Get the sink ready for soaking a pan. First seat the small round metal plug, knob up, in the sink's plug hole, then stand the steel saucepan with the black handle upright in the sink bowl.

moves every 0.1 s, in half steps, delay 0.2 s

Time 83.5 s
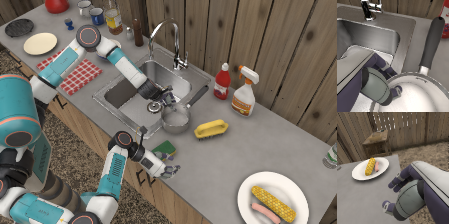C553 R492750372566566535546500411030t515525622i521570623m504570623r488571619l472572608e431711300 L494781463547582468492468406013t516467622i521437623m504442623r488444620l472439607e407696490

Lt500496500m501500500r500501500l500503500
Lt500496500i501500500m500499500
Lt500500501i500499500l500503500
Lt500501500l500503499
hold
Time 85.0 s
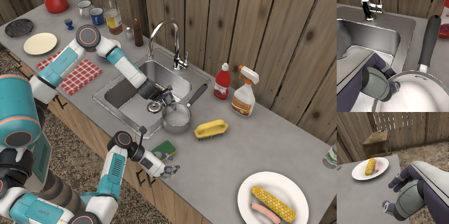C553 R492750372566566535546500411030t515525622i521570623m504570623r488571619l472572608e431711300 L494781463547582468492468406000t516458621i521442622m504443624r487446619l473444607e407696490

Lm501516492
Lr500501500
L497498500r500499500
L497492500
L497470500
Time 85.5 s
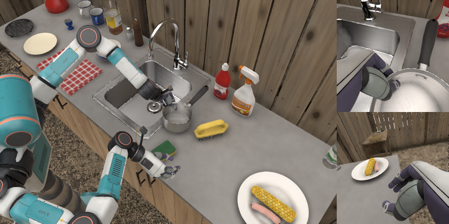C553 R492750372566566535546500411030t515525622i521570623m504570623r488571619l472572608e431711299 L494782462547582468492468406000t517457621i519444621m509444623r488449618l473444607e408696490

L495448504
L480436513498502499500
L461438528498506499500t504465476i501515495m497516492
L442458546498508499500
L426482557498510499500
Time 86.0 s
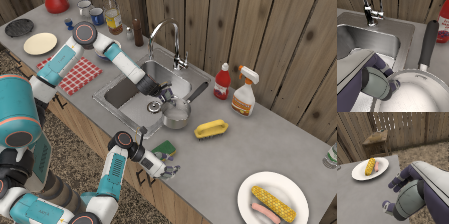C553 R492750372566566535546500411030t515525622i521570623m504570623r488571619l472572608e431711299 L491771464547582467491468406000t517457621i519444621m508444623r488448618l473444607e399691495

L419494559498512499500t505467477i502518493m503513494
L418496560500514500500
L415498561500512500500r500501500
L416500559500512500500i497516494m502514493e380610557
L423506554500512500500
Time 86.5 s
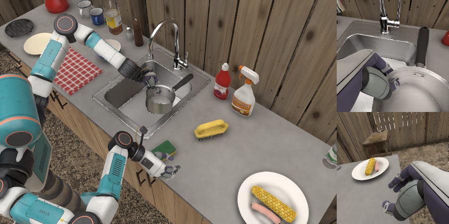C553 R492750372566567535546500411030t515525622i521570623m504570623r488571619l472572608e432711299 L473767479544582463482468407000t516456620i523442622m503445623r488448618l473444607e377697510

L434516550497510500500
L449540539497508500500e429650501
L465570526e453604489
L479588514e470558490
L494594505500500500500i497517493m502515492r500502499
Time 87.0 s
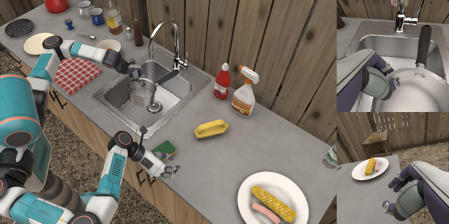C553 R492750372566567535546500411030t515525622i521570623m504570623r488571619l472572608e431711300 L453774494539582458472467410000t516455620i523442622m503444623r488448618l473444607e348740518

L499588502
L500578500
L500558497e506494502
L498542499e509492502
L500522500e504498501
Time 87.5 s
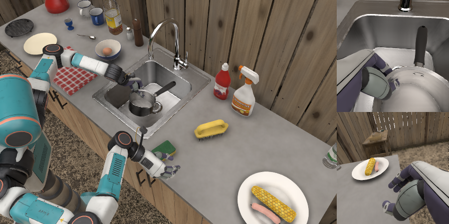C553 R492750372566567535546500411030t515525622i521570623m504570623r488571619l472572608e431711300 L452799495539582458472467410000t516455620i519441622m503445623r488450617l473444607e348742518

Le500502500
hold
hold
L507510498501506496500t504468478i501519493
L516524495505510491500
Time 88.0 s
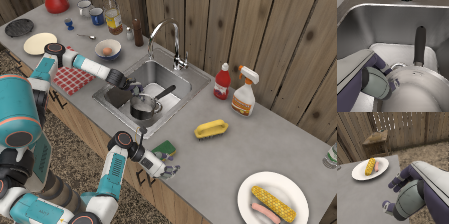C553 R492750372566566535546500411030t515525622i521570623m504570623r488571619l472572608e431711299 L452803495539582458472467410000t516455620i519441622m503445623r488450617l473444607e348742518

L525532491505514486500
L529536489507516485500
L527538491507516485500
L525534491507516485500
L519526492506512489500
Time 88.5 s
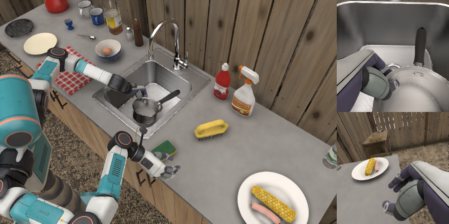C553 R492750372566567535546500411030t515525622i521570623m504570623r488571619l472572608e431711299 L457811493541581458460474412000t516455620i516442621m503445623r488450617l473444607e349750516

L512516494503508492500
L505506496
hold
L497496500t503468478i504519493m502514493
hold
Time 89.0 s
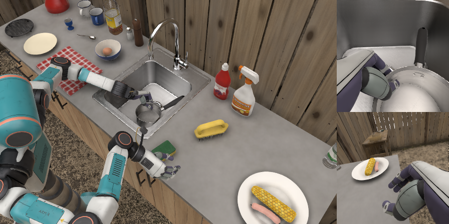C553 R492750372566567535546500411030t515525622i521570623m504570623r488571619l472572608e431711300 L462818491544579457450482415000t516455620i516442621m503445623r488450617l473444607e349760512

hold
Li494511496m499515492
L502496497t502465476i493505498r501505498
L504498495
Lt504466477i497511496
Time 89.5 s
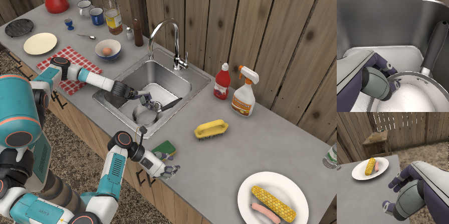C553 R492750372566566535546500411030t515525622i521570623m504570623r488571619l472572608e431711299 L461818491544579457450483415000t515457621i525445621m507444623r487447618l473444607e350760512

L497496500i498514495
hold
L499496502
Le507480508
Le516460515
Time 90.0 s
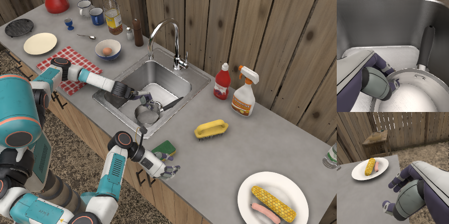C553 R492750372566566535546500411030t515525622i521570623m504570623r488571619l472572608e431711299 L462818491544579457450482415000t515456621i523443622m506444623r488449618l473444607e350760512

L498496499e519452517
Le519454515
Le519458512
Le518464509
Le515472507
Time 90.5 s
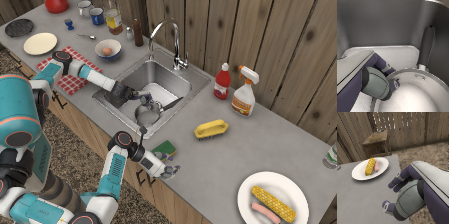C553 R492750372566567535546500411030t515525622i521570623m504570623r488571619l472572608e431711299 L462818491544579457450482415000t515456621i523443622m506444623r488449618l473444607e354751515

Le514474505
Le514472505
Lt505467477i497514494
Le510480503
hold
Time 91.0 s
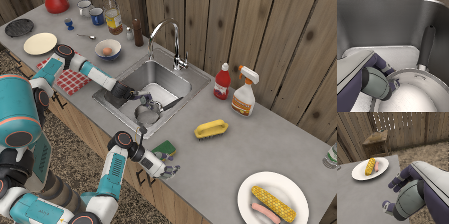C553 R492750372566566535546500411030t515525622i521570623m504570623r488571619l472572608e431711300 L462818491544579457450482415000t515456621i523443622m506444623r488449618l473444607e358744517

Le509484502
hold
Le509484502
L497496500
hold
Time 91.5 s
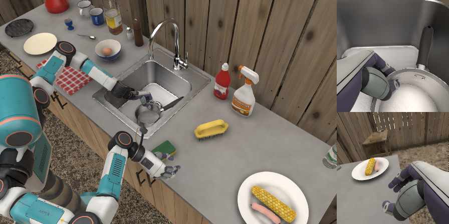C553 R492750372566567535546500411030t515525622i521570623m504570623r488571619l472572608e431711299 L462818491544579457450482415000t516456620i520443621m506445623r488449617l473444607e360740518

hold
hold
L497496500
hold
L493504502497500500500
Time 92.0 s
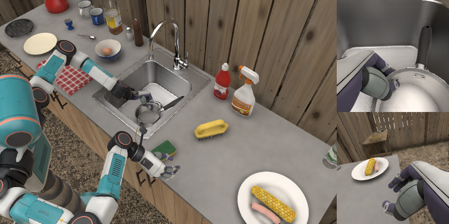C553 R492750372566566535546500411030t515525622i521570623m504570623r488571619l472572608e431711300 L462818491544579457450482415000t516456620i520443621m506445623r488450617l473444607e361738518

R497498498 L490512503494500501500
L488516503492500501500
L490516503
L492514504496500499500
L494514501
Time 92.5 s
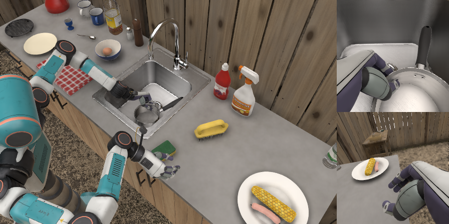C553 R492750372566567535546500411030t515525622i521570623m504570623r488571619l472572608e431711299 L460821492543578454450479416000t516456620i520443621m506445623r488450617l473444607e360739518

L497512500
R500500500 L500510500
L500506500499500502500
L497504500
hold
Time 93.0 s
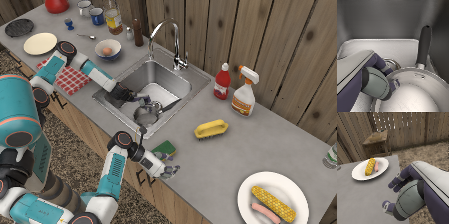C553 R492750372566566535546500411030t515525622i521570623m504570623r488571619l472572608e431711299 L460825492544577453450478416000t516456620i520443621m506445623r488450617l473444607e361740517

hold
L499498502
hold
L500498500498500499500
hold
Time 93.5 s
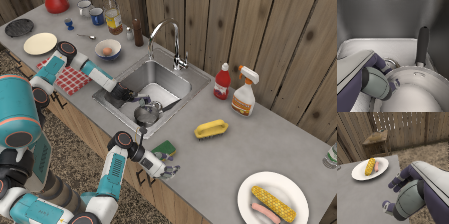C553 R492750372566566535546500411030t515525622i521570623m504570623r488571619l472572608e431712299 L459825492543577453450477417000t516456620i520442621m506445623r488450617l473444607e361740517

Lt505467478m499516492r500502499
L499498502
hold
Lm500514493
hold
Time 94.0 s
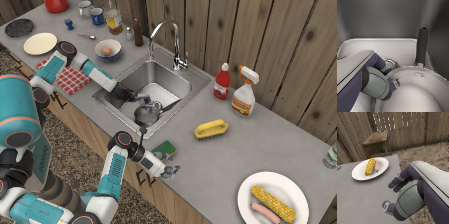C553 R492750372566566535546500411030t515525622i521570623m504570623r488571619l472572608e431711300 L460825492543577453450477417000t516456620i520442621m504445623r488451617l473444607e361740517

L498500499502500501500t503477487i501510497m501508496
Lt501494497i500503499m503501499r500501500
Lt500501500i499500500m503499500r500499500
Li499499500m501499500l500499500
Lt500499499m501499500r500498500l500498500
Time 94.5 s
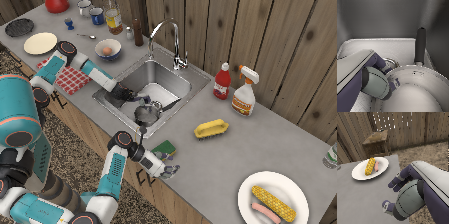C553 R492750372566566535546500411030t515525622i521570623m504570623r488571619l472572608e431711300 L459825492543577454450478416000t516457621i520442621m503445623r488451617l473444607e361740517

Lt500499499i500498500m500499500
Lt500501499i500496500m500496500r500496500l500495500
Lt499509500i501490501m500490500r500489501l500492500
Lt498515500i501486501m500488500r500489501l499487500
L500498500m500491500r500489502l500490500
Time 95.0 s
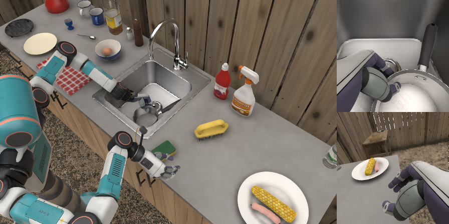C553 R492750372566566535546500411030t515525622i521570623m504570623r488571619l472572608e431711299 L459825492543577454450478416005t516461621i519439621m504442623r488447617l473441608e361740517

Lt499507501i501494501m500496500r500492501l500493500
Lt500501501r500494501
Li501501500l500500499
Ll499500500
L500492500i500502500l500501500
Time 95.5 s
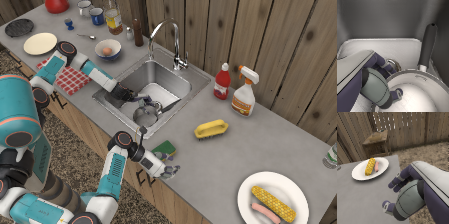C553 R492750372566566535546500411030t515525622i521570623m504570623r488571619l472572608e431711299 L459825492543577453450478416030t515474622i521426623m504431623r488433619l472429608e361740517

L497474500i500502500
L497452500i500503500
L497430500i500503500
L498416499i500503500
L502406497
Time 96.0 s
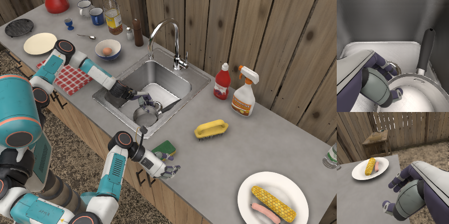C553 R492750372566566535546500411030t515525622i521570623m504570623r488571619l472572608e431711300 L459819492543577454450478416028t515473622i521429623m504431623r488432619l472430608e359737518

L500402500501500498500
L488400509502498497500
R497498500 L475404516502494494500
L461414528504488488500
L448424538508484483500
